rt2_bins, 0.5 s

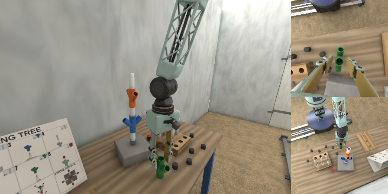R 797 59 94, 0 0 -100, 31 95 0, 61. Camera 511 494 534, 63 -73 -27, -75 -66 1

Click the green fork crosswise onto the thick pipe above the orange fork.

0 128 128 128 128 128 128 255
